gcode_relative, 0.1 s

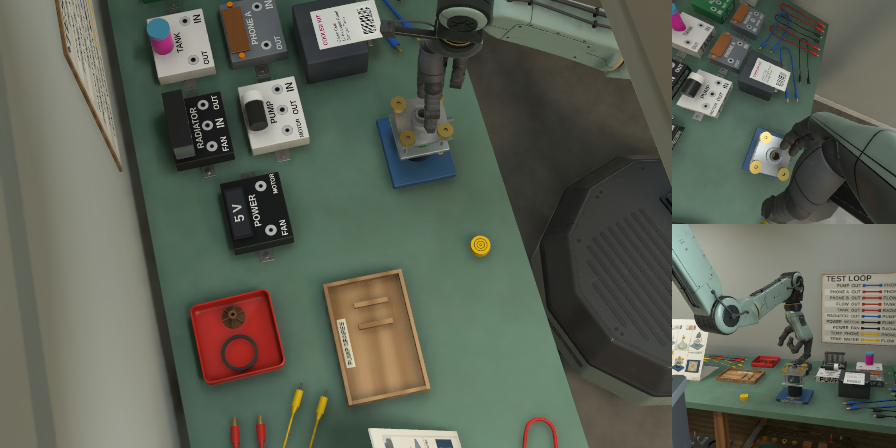R 527 -336 195, 33 43 -84, -51 -66 -55, 79, tips 19 7 149, 31 105 150, 8 105 150, -14 48 80. Base. Camera 1046 186 1591, -20 -29 -94, -84 54 1

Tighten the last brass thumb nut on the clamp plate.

G91 G1 X-8.9 Y0.1 Z-0.8 A0.0 B0.0 C7.9 S79.4
